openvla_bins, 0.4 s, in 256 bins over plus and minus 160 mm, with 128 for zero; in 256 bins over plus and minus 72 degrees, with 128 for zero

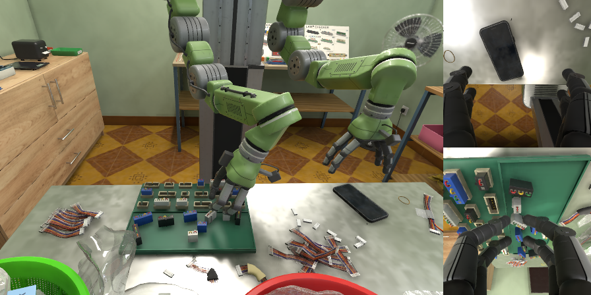R -5 132 596, -44 78 45, 4 52 -85, 17, tips 18 -17 147, 18 16 147, -18 17 146, -18 -17 147. L 364 48 672, -4 86 52, -100 -1 -6, 126, tips 18 74 147, 18 -74 147, -18 -74 147, -18 74 147. Base. Camera 490, 4 -86 -51

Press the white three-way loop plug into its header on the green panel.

128 140 135 128 128 128 31 128 130 128 128 127 128 128 127 128 128 129 128 128 128 128 128 128 128 255 128 128 128 128 128 128 128 128 128 128 128 128 128 128 128
